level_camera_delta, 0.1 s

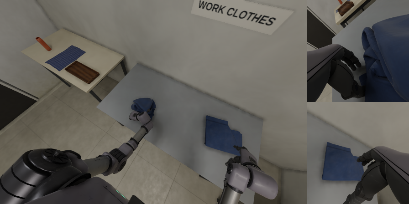R 453 662 -11, 0 100 0, 72 0 69, 96, tips 15 -12 123, 26 105 124, 5 106 125, -16 106 122, -40 102 103. L -149 909 303, 0 100 0, 85 0 -52, 49, tips 15 -15 124, 23 -79 125, 5 -79 125, -14 -80 122, -35 -80 109. Base. Head 31 63. Camera 935, 0 89 45, 100 0 0

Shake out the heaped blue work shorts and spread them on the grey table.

R500500500t500500500i500500500m500500500r500500500l500500500 L500508501500500500501t500501500i500499500m500501500r500500500l500500500 B500500500
